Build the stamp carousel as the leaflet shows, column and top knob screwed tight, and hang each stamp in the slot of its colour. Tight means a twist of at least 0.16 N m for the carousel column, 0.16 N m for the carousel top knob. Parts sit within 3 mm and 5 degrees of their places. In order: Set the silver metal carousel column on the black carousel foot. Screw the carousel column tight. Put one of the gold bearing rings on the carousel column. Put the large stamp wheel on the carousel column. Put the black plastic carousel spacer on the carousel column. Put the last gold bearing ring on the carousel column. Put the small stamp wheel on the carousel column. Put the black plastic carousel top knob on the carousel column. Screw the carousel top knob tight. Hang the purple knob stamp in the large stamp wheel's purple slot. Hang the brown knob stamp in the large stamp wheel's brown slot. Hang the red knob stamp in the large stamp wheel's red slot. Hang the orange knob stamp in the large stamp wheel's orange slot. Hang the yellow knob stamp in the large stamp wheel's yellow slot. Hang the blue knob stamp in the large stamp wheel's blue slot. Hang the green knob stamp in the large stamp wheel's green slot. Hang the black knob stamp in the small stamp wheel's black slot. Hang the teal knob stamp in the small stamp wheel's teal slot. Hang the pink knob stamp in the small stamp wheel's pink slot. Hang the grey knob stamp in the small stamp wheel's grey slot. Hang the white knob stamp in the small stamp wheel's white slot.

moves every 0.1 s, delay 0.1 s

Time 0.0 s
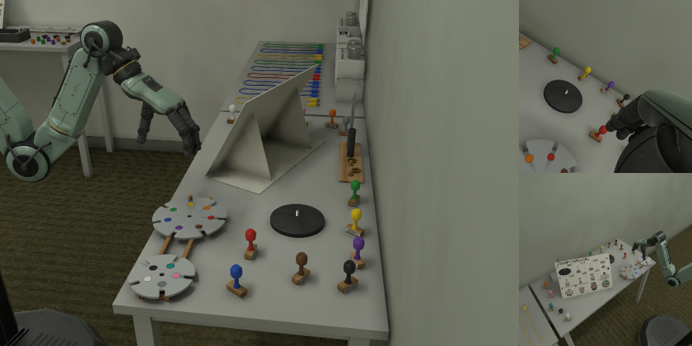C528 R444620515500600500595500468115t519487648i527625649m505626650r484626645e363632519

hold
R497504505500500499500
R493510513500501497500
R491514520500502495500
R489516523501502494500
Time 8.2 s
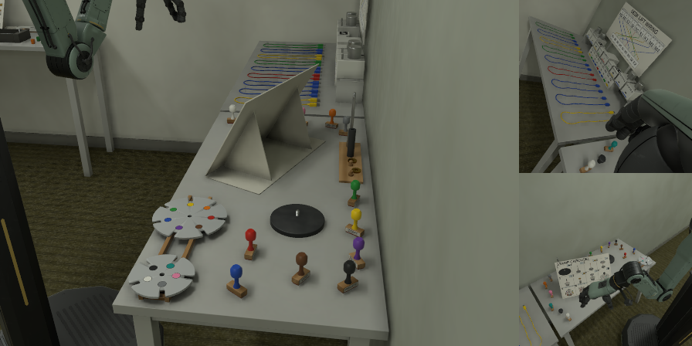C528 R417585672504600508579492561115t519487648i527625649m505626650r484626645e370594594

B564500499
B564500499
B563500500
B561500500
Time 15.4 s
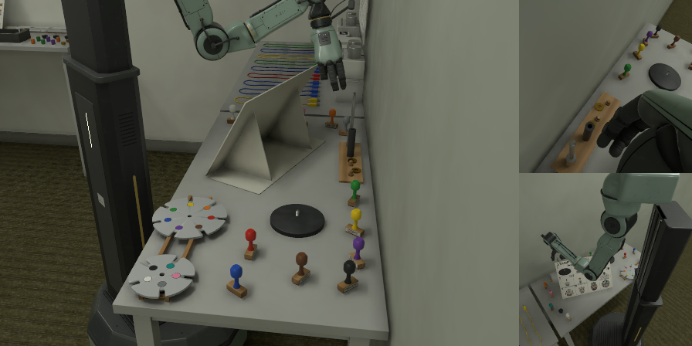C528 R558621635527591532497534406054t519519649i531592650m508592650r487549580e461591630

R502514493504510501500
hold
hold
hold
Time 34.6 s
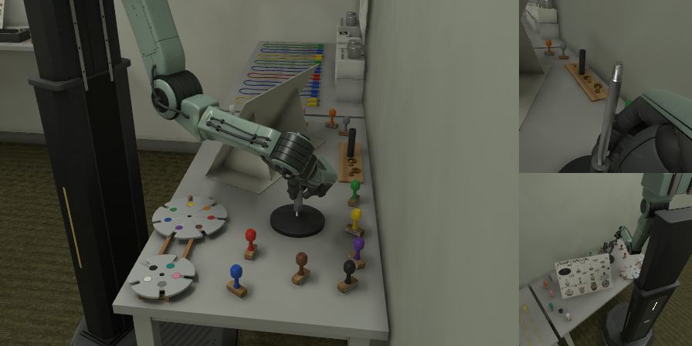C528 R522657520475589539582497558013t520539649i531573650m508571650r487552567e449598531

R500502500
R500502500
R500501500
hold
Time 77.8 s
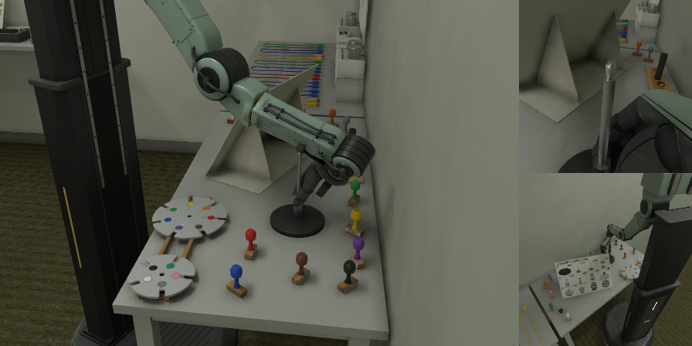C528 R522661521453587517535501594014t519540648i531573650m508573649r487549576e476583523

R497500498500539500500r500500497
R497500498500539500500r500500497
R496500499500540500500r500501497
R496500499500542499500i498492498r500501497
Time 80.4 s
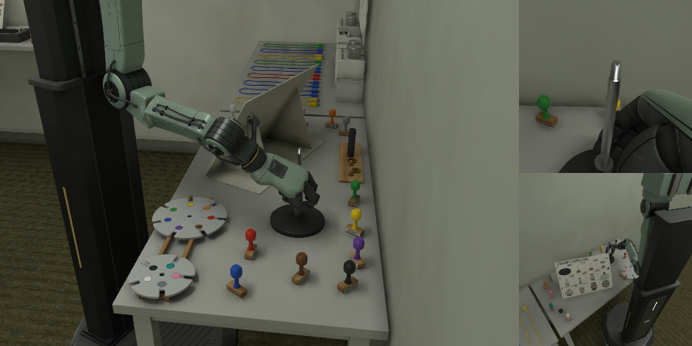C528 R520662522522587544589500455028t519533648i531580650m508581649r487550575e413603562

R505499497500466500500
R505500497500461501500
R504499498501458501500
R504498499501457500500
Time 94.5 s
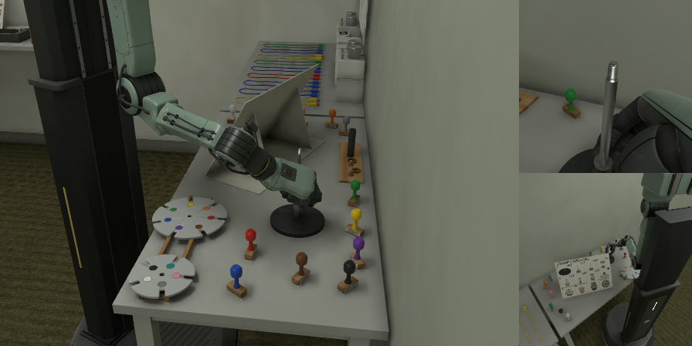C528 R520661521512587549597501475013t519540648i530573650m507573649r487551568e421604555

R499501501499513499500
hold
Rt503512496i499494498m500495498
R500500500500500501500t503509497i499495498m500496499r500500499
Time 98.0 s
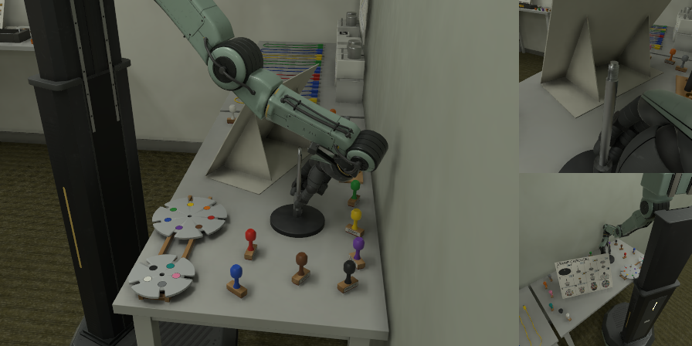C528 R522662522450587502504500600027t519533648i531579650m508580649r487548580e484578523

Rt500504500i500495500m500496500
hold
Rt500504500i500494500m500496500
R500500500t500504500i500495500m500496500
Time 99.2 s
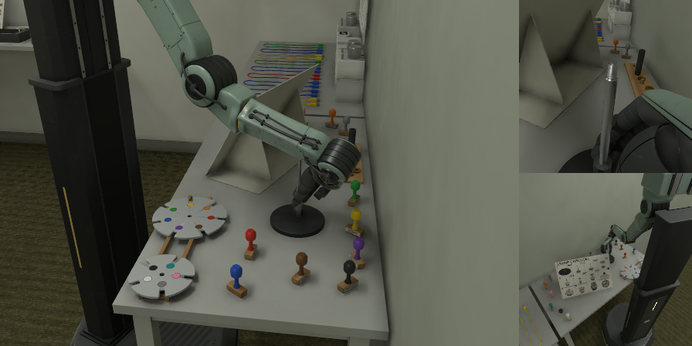C528 R521662521457587525551500586013t519540648i531572650m508573649r487548576e466589524

R496501498500540500500r500500497
R495501499500541500500r500501497
R495501499500542500500r500501497
R495501500500542500500
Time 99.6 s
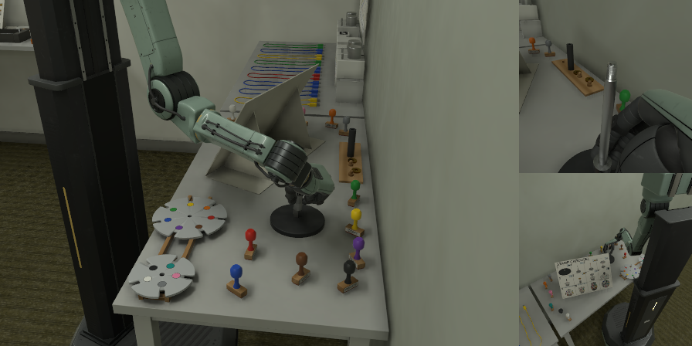C528 R521662521479586546591501541013t519540648i531571651m508573649r487549572e444600534

R495501501500541500500t503514496r500501497
R496501502499539500500
R496501502499536500500
R497501502500532499500r500502498
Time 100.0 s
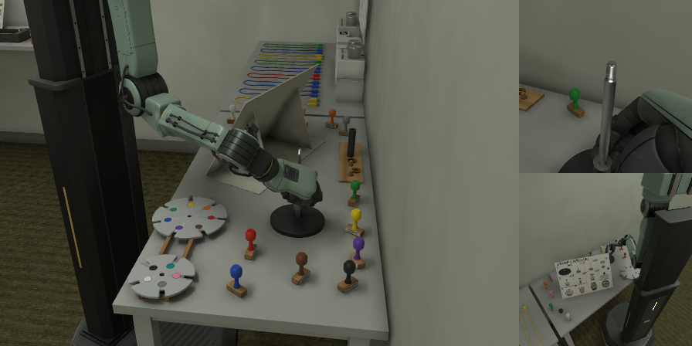C528 R520662521509587549598501480013t519540648i531571651m508573649r487550569e423604553

R498501502500520499500
hold
hold
hold
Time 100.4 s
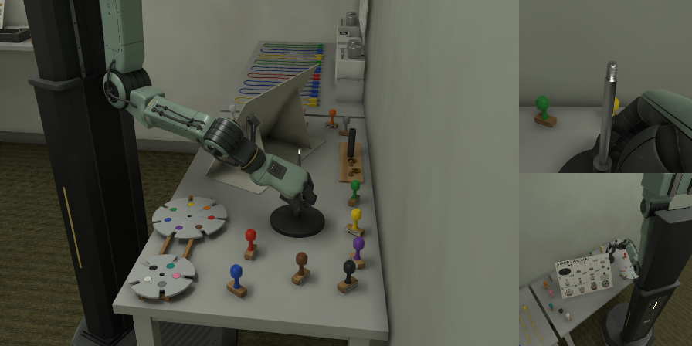C528 R520662521524586544587500451013t518540648i531571651m508573649r487552567e413603562

hold
Rt503511497i498493497m500495498
Rt501504499i499497499m500498499
Rt500499500i500501500m500501500
hold
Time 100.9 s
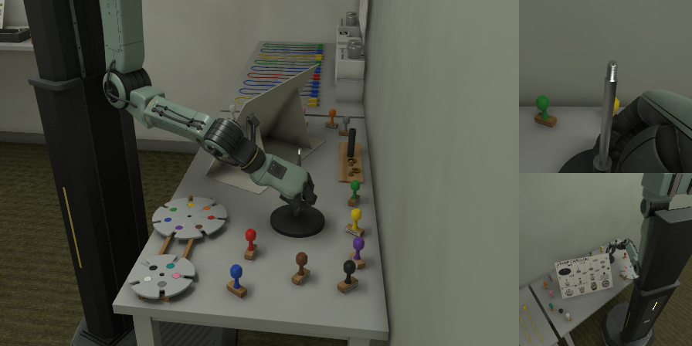C528 R520662521524586544588500452014t519539648i531572650m508573649r487552567e413603562

Rt500499500i500501500m500501500
Rt500499500m500501500
Rt500497500i500503500m500503500
Rt501494500i500507499m500507500r500498504
Ri500507499m500507500r500497507
Rt501498501m500503501r500497508
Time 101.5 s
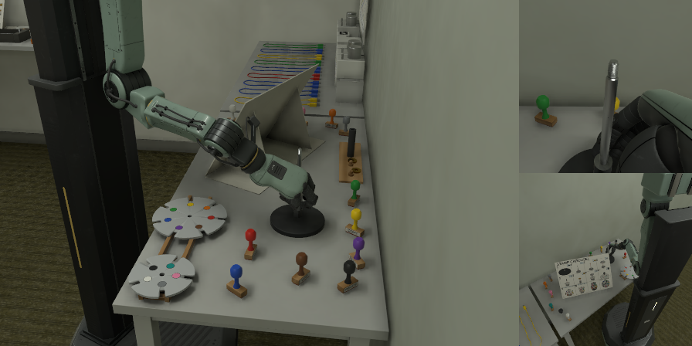C528 R520662521524586544588500452020t518536648i531575651m508576649r487552567e413603562

R500500500500498500500i499501500m500499500r500499507
R502500499500486500500m500498500r500499505
R503500498500473500500m500499500r500500504
R504499497500466500500
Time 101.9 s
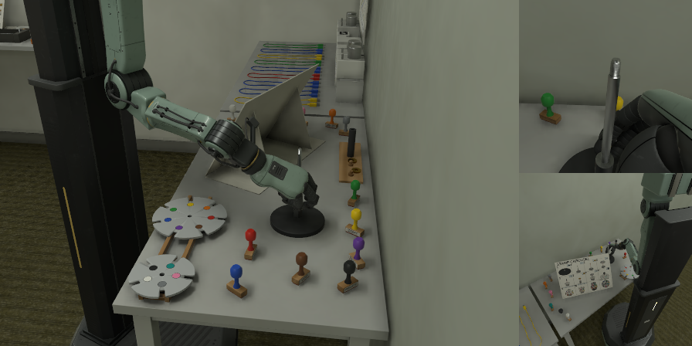C528 R520662522520587546592500460028t519533649i531580650m508580649r487549577e415604560

R505499497500462500500
R505499498500459500500
R504498499501458500500
R504498500501458501500
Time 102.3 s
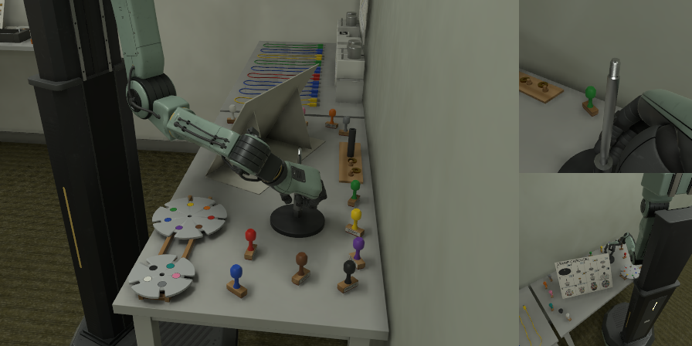C528 R521662521493587549599500514028t519533649i530580650m508580650r487549580e434603543

R505499501500458501500
R505499502500459500500
R504498502500460500500
R503498503500461500500
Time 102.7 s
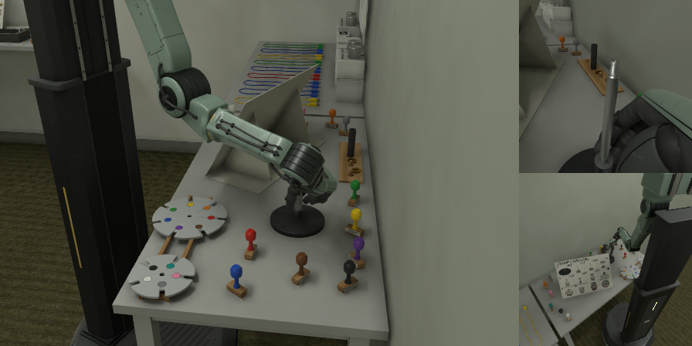C528 R521662521465587536571500570028t519533649i530580650m508580650r487549580e456594527

R503498503500461500500
R503499504500461500500
R503499503500467500500
R501498502499482501500
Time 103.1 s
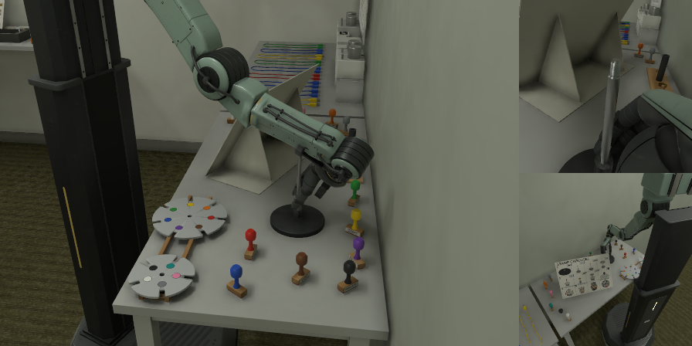C528 R521662521451587511520499598028t519533649i530580650m508580650r487549580e479581522

hold
R499500500500500500500
R500500499
hold
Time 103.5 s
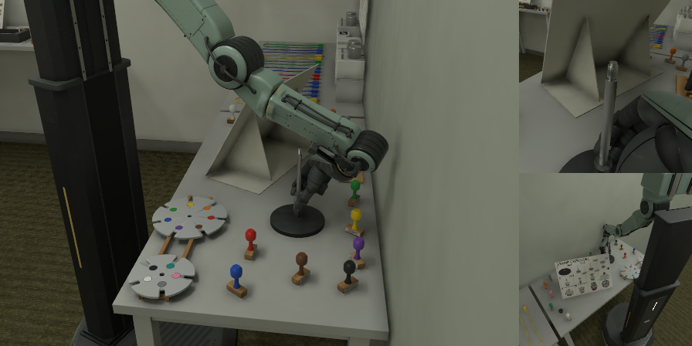C528 R521662521450586502504500600028t519533649i530580650m508580650r487549580e484577523

hold
hold
R499500501t500502499m500499500
R499500501500500499500t500506499i500496500m500496500
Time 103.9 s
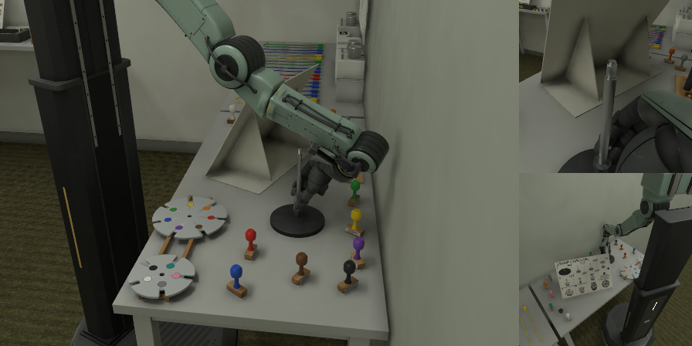C528 R522662521450586503505500600028t519533649i530580650m508580650r487549580e485576523

Rm500495500
Rt500504500i500495500m500495500
Rt500498500i500495500m500495500
R500500500500502500500i500495500m500495500
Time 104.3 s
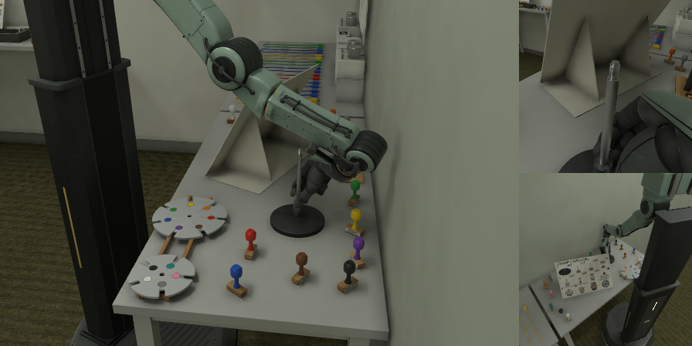C528 R522662521450587502505500600018t519538648i530576650m508575650r487549580e484578523

R499500499500516500500t500504499i500499499m500498499
R499500497500530500500t501514497i499496498m500495497r500500497
R497500496500532500500t502524493i499491497m499491495
R497500497500529500500t504526491i498488496m499489495r500500496
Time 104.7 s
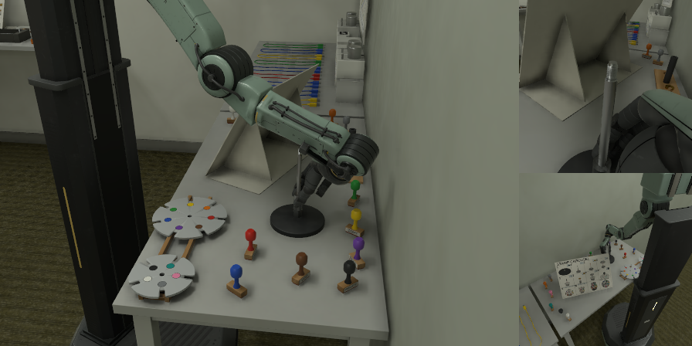C528 R522662521452587514527500596015t519538648i530573649m508573649r487549579e476583523

R497501498500528500500r500500497
R497501499500528500500t505524491i498486495m500486494r500500497
R497501499501528500500r500500497
R497501500501527500500r500501497
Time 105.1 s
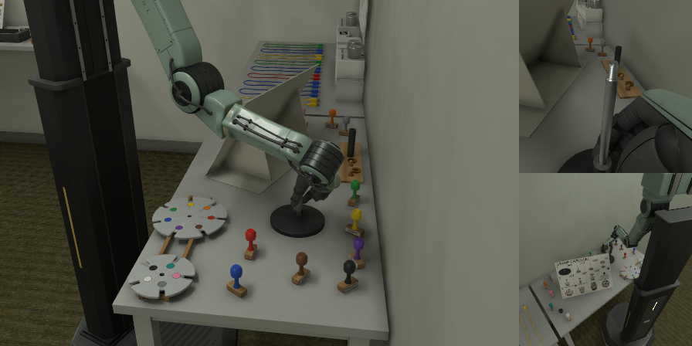C528 R521662521462587532565500576013t518541648i530573649m508573649r487549574e460593526

R496500500500527500500
R496500501500528500500i497487495r500501497
R496500501500528500500
R497500501500525500500t505523492i498488496m499487495r500501497
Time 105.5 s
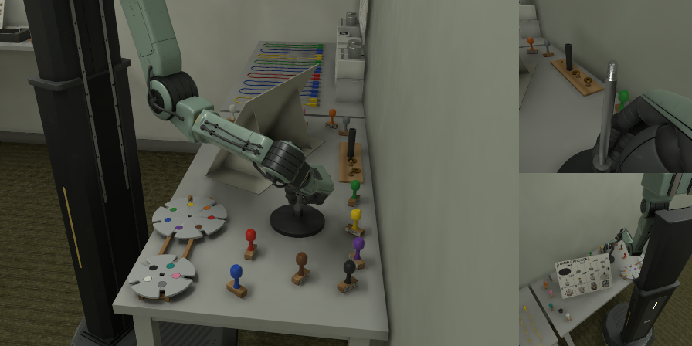C528 R521662521479587545591500542013t518540648i531572649m508573649r487550571e444600534

R498500501501515500500
R499500502501506500500
Rt506522493m499488495r500501499
Rt506521493i497489496m499489495
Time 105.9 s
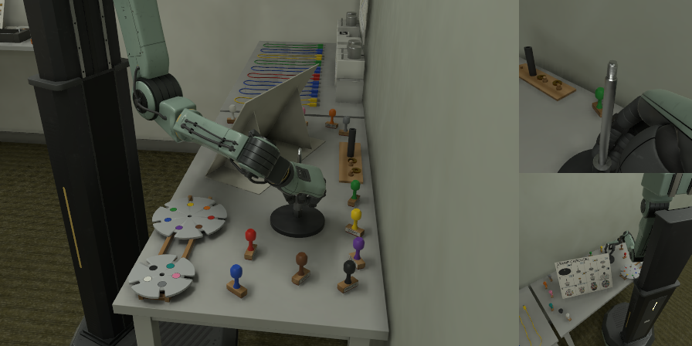C528 R521662521491587549598499519013t518540648i531572650m508572650r487551568e435603541

R499500502500501500500
R498501502500509500500t505520493i498490496
R497501502500518500500
R497501502500522500500t505521493m500490496
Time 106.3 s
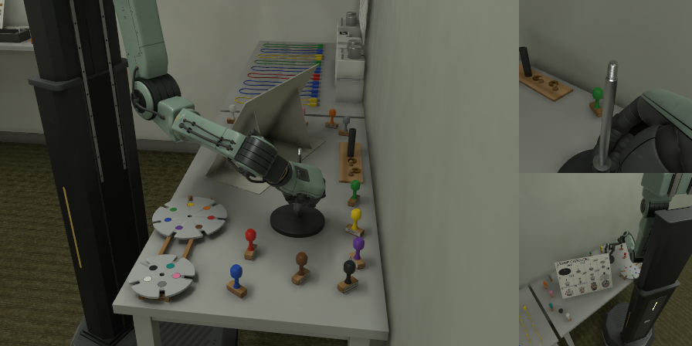C528 R521662521494587549599499513013t519540648i530572649m508572649r487552567e433603543

R497501503501523500500t505523492i498489496
R497501503501523500500i498488496m499489495
R497501503500523501500
R498501504500523501500
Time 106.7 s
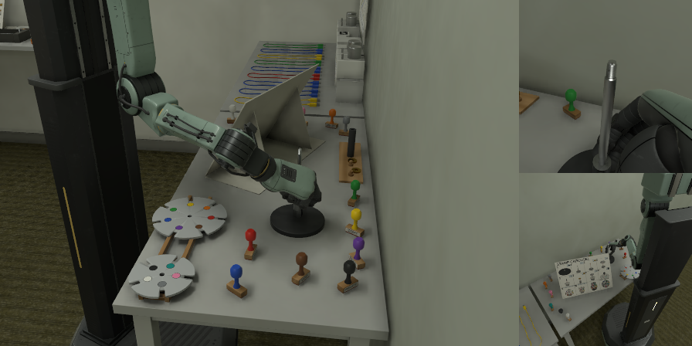C528 R520662521511586549598499479013t519540648i531572649m508572649r487552567e422604554

R498501504500521500500
R498501503500513500500
hold
hold
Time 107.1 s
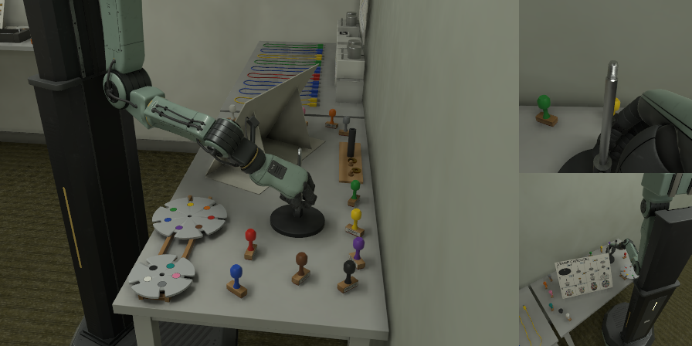C528 R520662521524587544588500452013t518540648i531572650m507573649r487552567e413603562

Rt505517495i498491497m500491497
Rt502506499i499497499m500497499
Rt500499500i500501500m500501500
hold
Rt500499500i500501500m500501500
Rm500501500
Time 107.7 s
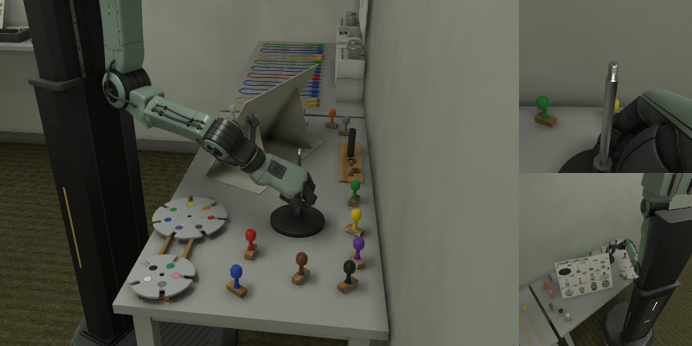C528 R520662521524587543588500452016t517538648i531574650m507574650r487552567e412603562

Rt500497500i500503500m500503500
Rt501495500i500505500m500505500r500499503
Rm501505500r500499506
Rt502497500r500499506
R501500500500498500500m501501500r500499507
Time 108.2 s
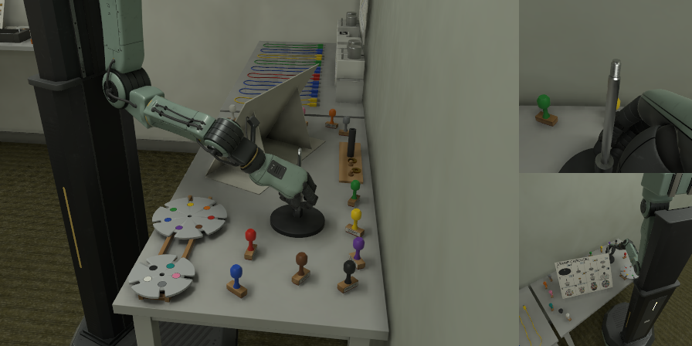C528 R520662522524587544588500452024t518535648i531578650m507578650r487551569e412603562

R502500499500486500500r500499506
R503500498500473500500m500499500r500498505
R504500497500466500500
R505499497500462500500
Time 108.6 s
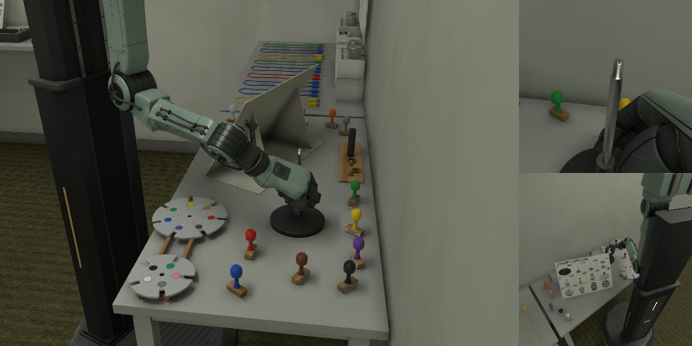C528 R520662522515587547596500471028t519533648i531580650m508580650r487549578e419604557

R505498498500459500500
R504498499501458500500
R504498500501458501500
R505498501500458501500
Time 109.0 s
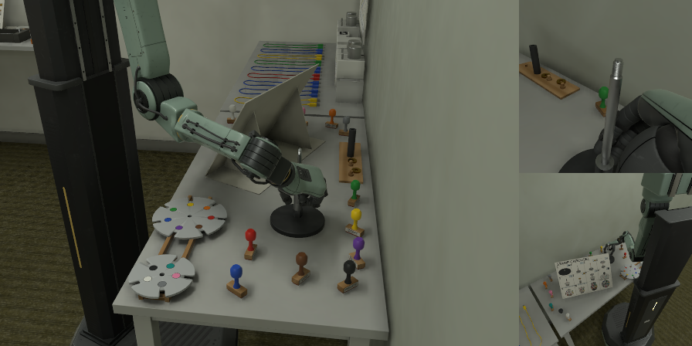C528 R521662521486587547595499530027t519533648i531580650m508580650r487548579e439602538

R505499501500458500500
R504499502500458500500
R503498503500459500500
R503498503500467500500
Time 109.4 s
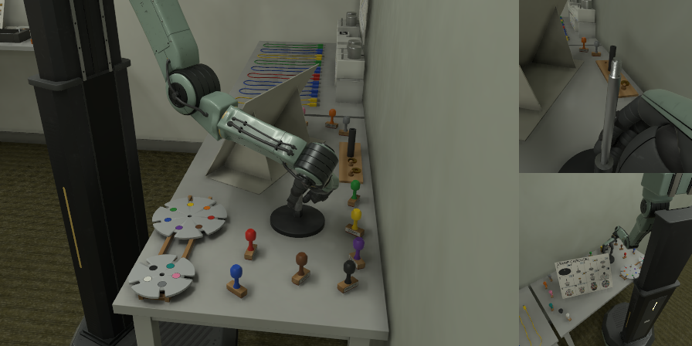C528 R521662521460587530559499581027t519533648i531580650m508580650r487548579e462591525

R502498501499483501500
R500498500
R499499500500500500500
hold
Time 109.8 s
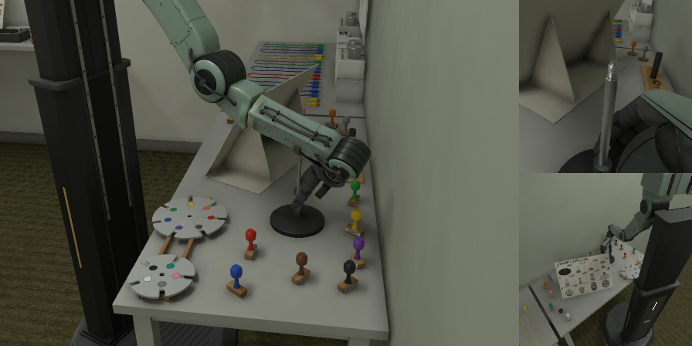C528 R522662521453587516532500595027t519533648i531580650m508580650r487548579e474584523

Rt500502500i500497500m500497500
Rt500505500i500495500m500495500
R500500499t500503500m500495500
Rt500503500i500495500m500495500
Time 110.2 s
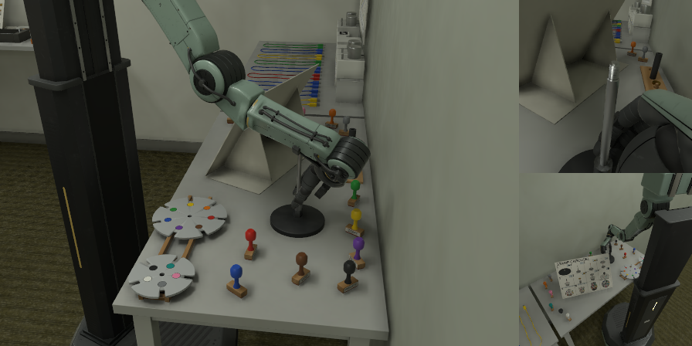C528 R521662521453587516532500595023t520535648i531577650m508577650r487548579e474584523

Rt500503500i500495500m500495500
R500500500m500500499
R500500500500505500500t500503500i500500499m500500499
R499500498500514500500t501507498i499496498m500494498r500500499
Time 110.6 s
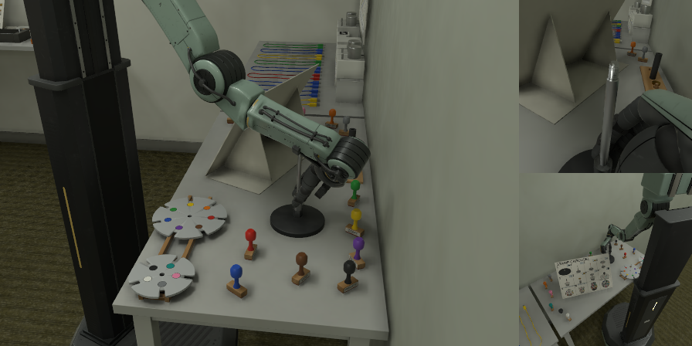C528 R522662521453587516532500595016t520538648i531572650m508574650r487548579e474584523

R498500498501520500500t501516495i499492497m499490497r500500497
R498500498501522500500t502520493i498488497m499488496r500500496
R498500498500523500500t504522492i498488496m499487494
R498501498500523500500t505519494i498490497m499488495r500500497
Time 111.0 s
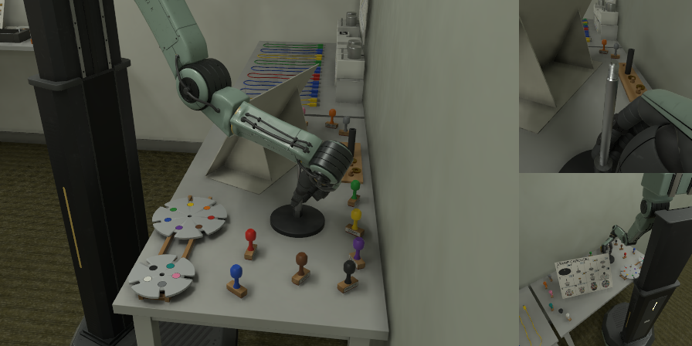C528 R521662521459586529556499583013t518540648i531571650m508574650r487548577e464590524

R498501499500523500500t505516495r500500497
R498500499500523500500t506519494i498489496m500487494r500500497
R498500499500519500500t507521493r500501497
Ri497489496m500486494r500501497
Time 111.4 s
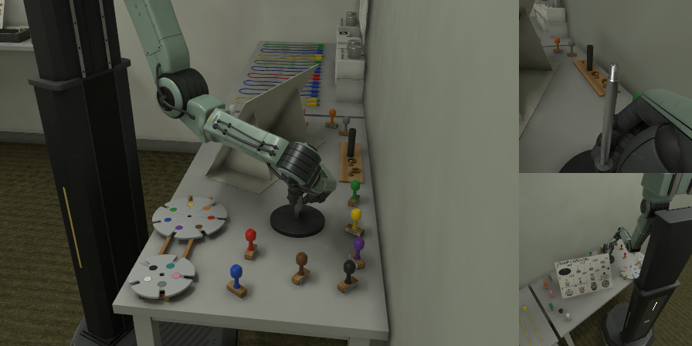C528 R521662521469587540579499562012t516541647i531571650m507574650r487548573e451597530

Rr500501497
Rt509519494r500501497
hold
R500501500500505500500
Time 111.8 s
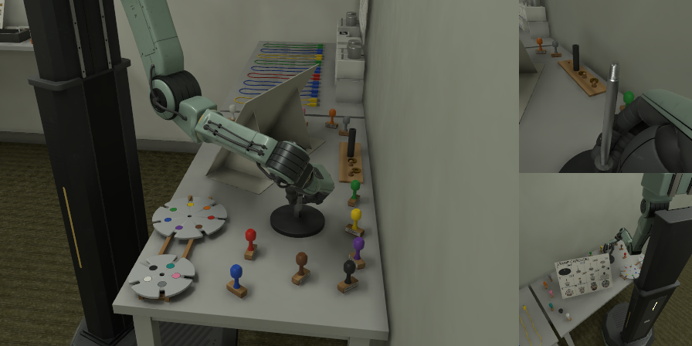C528 R521662521474587543585499552012t516541647i531571650m509574650r487550569e448598532

R499501500500515500500t510518494r500502499
R498501500500522500500
R497501500500523500500
R497501500501523500500
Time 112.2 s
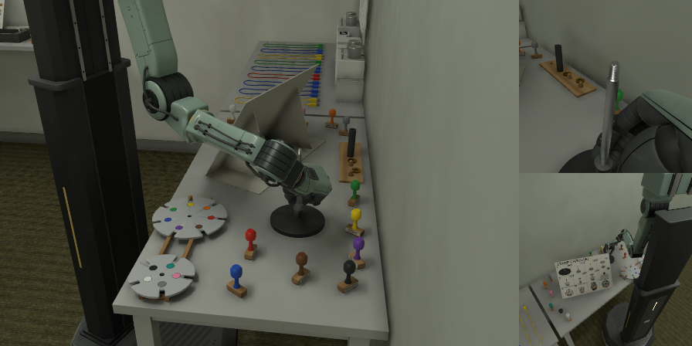C528 R521662521483587547593499536012t516541647i531571650m509574650r487552567e441601536

R497501500501524500500
R497501500500524500500t510519494i498490496m498485493
R497501500500524500500
R498500499500520500500
